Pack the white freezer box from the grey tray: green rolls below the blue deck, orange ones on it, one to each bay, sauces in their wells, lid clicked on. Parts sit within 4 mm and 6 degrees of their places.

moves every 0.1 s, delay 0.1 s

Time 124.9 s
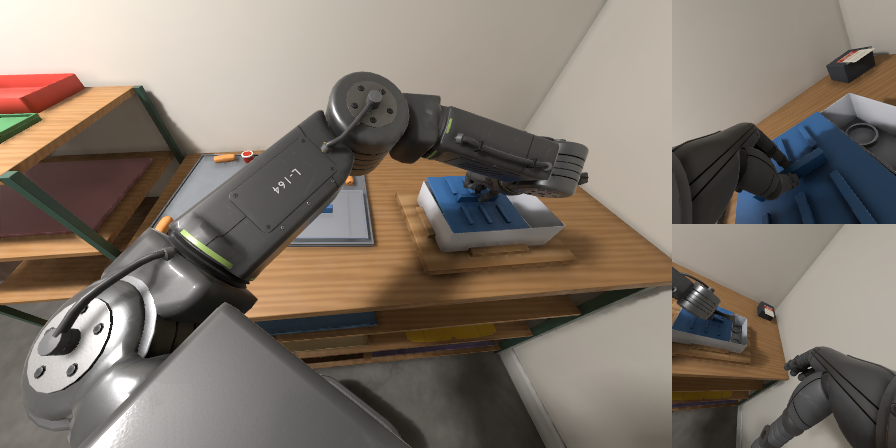C548 R612524259500600500554500584081t513490603i518589604m503590605r489590602l476588586e588503168 L584592350514598516513514402000t514470604i514453606m505462553r491464547l482465543e506537318 E533548

L498513501496500500500
L498512502495500499500
L498513503494500499500t501489496i502513495
L499511503494500499500
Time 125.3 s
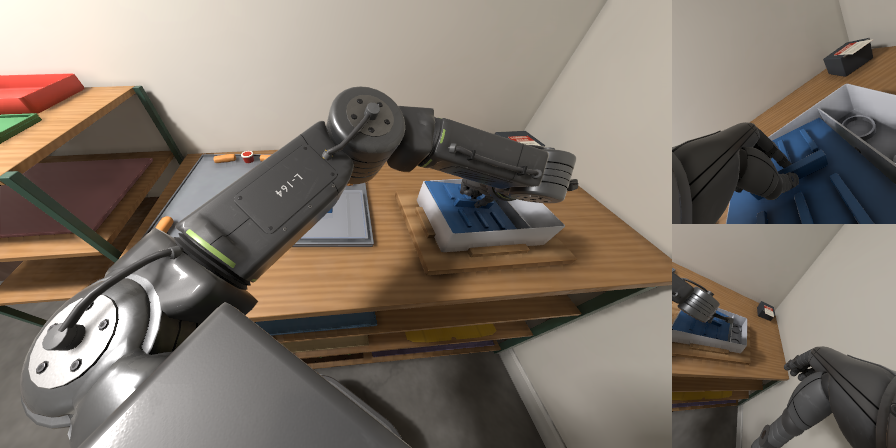C548 R612525259500600500554500584081t513490603i518589604m503590605r489590602l476588586e588503168 L584597350514598512513511401000t514470604i514452606m505462553r491464547l482465543e506541319 E533548

L499508503494500499500
L499505502
L499504501
L499502500499500500500
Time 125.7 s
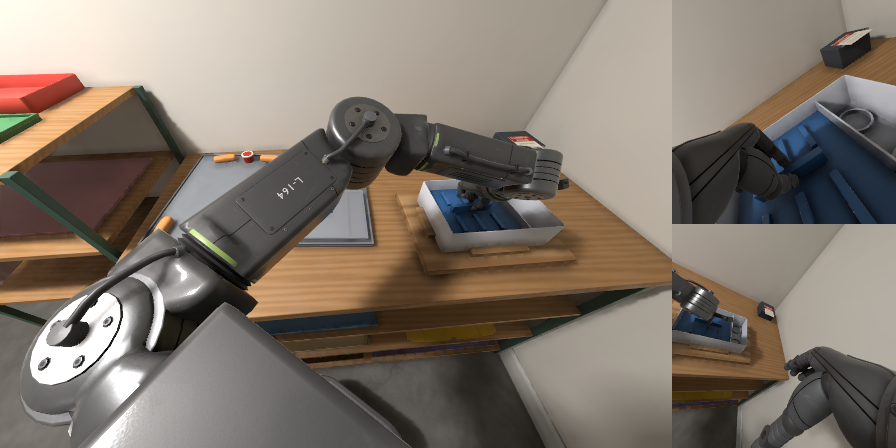C548 R612525259500600500554500584081t513490603i518589604m503590605r489590602l476588586e588503168 L584601351515599506513504401000t513470604i514453606m505462553r491464547l482465543e505544320 E533548

L499500500
hold
hold
Lt502491497i501509497
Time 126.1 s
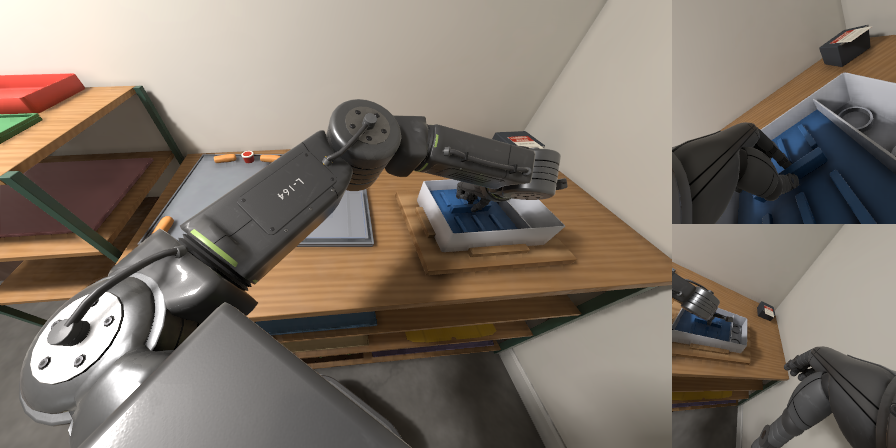C548 R612525259500600500554500584081t513490603i518589604m503590605r489590602l476588586e588503168 L584601351514599505513503401002t513471604i514452606m505462553r491464547l482465543e506544320 E533548

Lt500497499i500503499
Lt500501500i500499500
Lt500501500i500499500
Lt500502500i500498500
Lt500502500i500498500
Lt500505500i499493500m500500501r500501501l500501501
Lt500505500m500501505r500500503l500500502
Lt500503500m500501504r500501503l500501503
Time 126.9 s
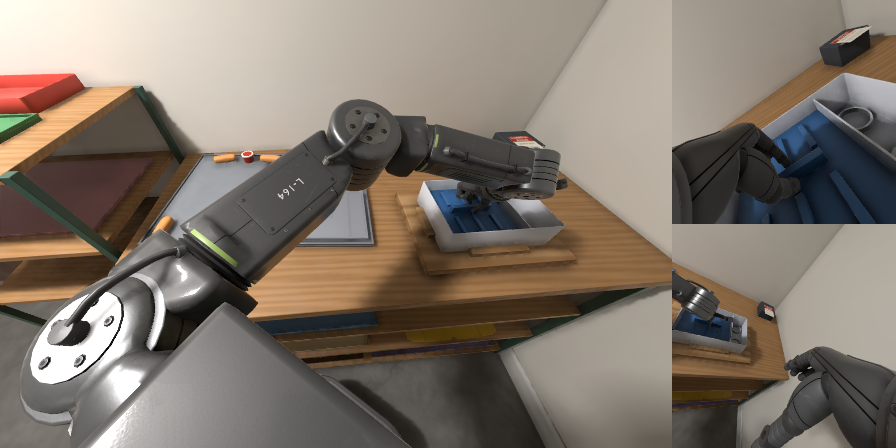C548 R612525259500600500554500584081t513490603i518589604m503590605r489590602l476588586e588503168 L584601351514599505513503401009t513476605i514447606m505462553r491465548l481465544e506544320 E533548

Lm500501506r500503504
Lm500499503r500502504l501502504
Lm500499503
L498497500m500500502
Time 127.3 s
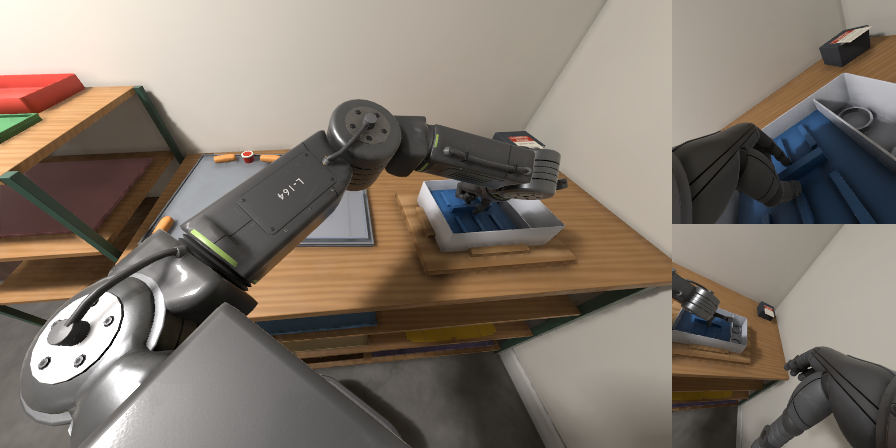C548 R612525259500600500554500584081t513490603i518589604m503590605r489590602l476588586e588503168 L584601351514599505513503401012t513478605i513444606m505463559r491467553l482467548e506544320 E533548

L498487500r500500502l500500502
L496476501m500500501
L485470507500501501500m500500501e487479505
L471472514499503503500e477469509
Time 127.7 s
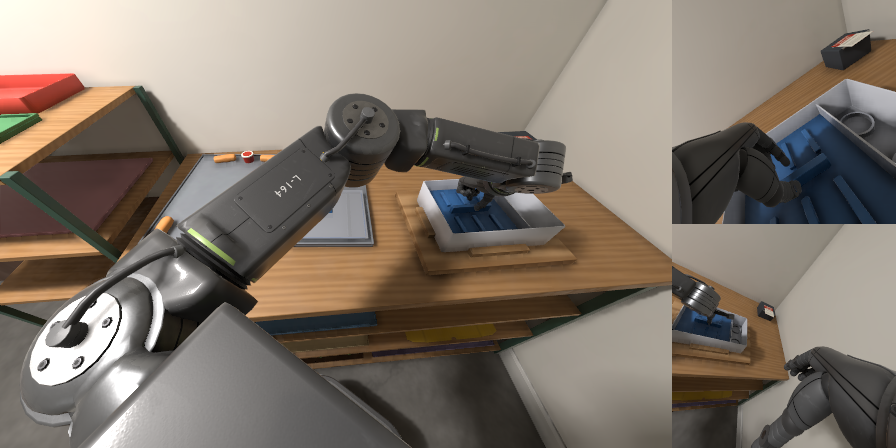C548 R612525259500600500554500584081t513490603i518589604m503590605r489590602l476588586e588503168 L584597351515599505513503401012t513478605i513444606m505463561r491467555l482467550e505543320 E533548

L455480523499503503500e465462513
L445489528499503503500m500500501e457465515
L439495532499502503500e451475518
L437498532498503504500e449485519
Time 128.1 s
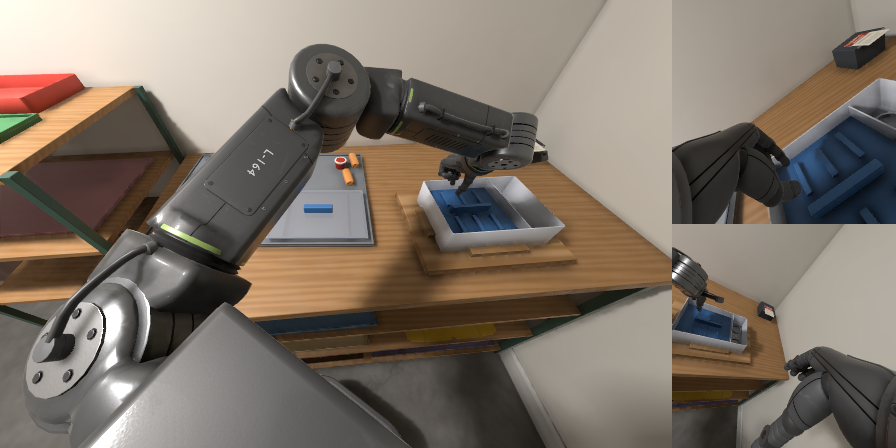C548 R612524259500600500554500584081t513490603i518589604m503590605r489590602l476588586e588503168 L570591359512599504509503400012t513478605i513444606m505463562r491467555l482467550e495531324 E533548

L438499532498503504500e448491518
L438500532499503504500e448494515
L438500532499502504500e448497512
L438500532499502504500e446503511
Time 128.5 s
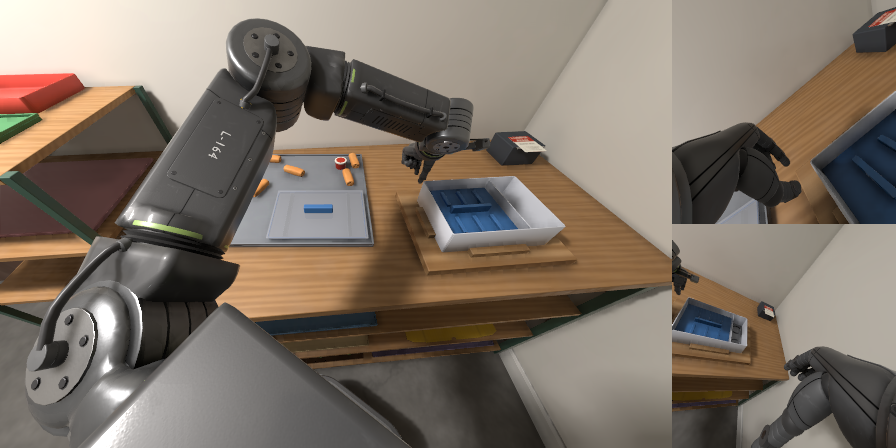C548 R612525259500600500554500584081t513490603i518589604m503590605r489590602l476588586e588503168 L550591369508600503506502400012t513478605i513444606m505463562r491467555l482467550e477527330 E533548

L438499532499502503500
L438500532500503503500
L438500532500503503500
L438500532500503504500e454506500
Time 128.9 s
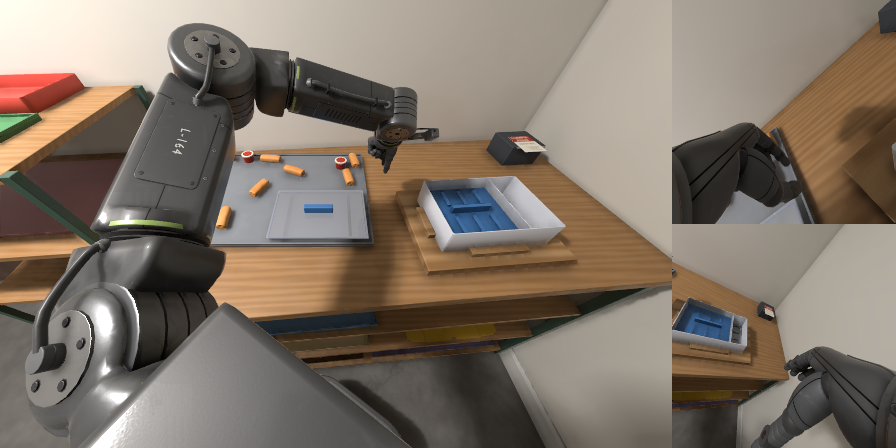C548 R612524259500600500554500584081t513490603i518589604m503590605r489590602l476588586e588503168 L529591380504600502503502400012t513478605i513444606m505463562r491467555l482467550e459528333 E533548

L439499532500502504500e455511499
L439499532500502504500e456516498
L439500532499502503500e459517497
L438500532500503503500e461520496
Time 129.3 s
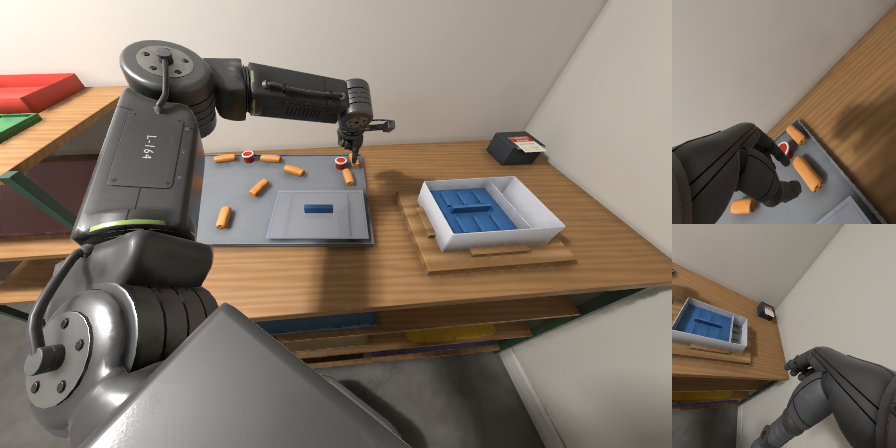C548 R613525259500600500554500584081t513490603i518589604m503590605r489590602l476588586e588503168 L509591391500600502499502400012t513478605i513444606m505463562r491467555l482467550e443531333 E533548

L438500532500503503500e464518494
L438500531500503504500
L438500531500502504500
L439499531500502504500
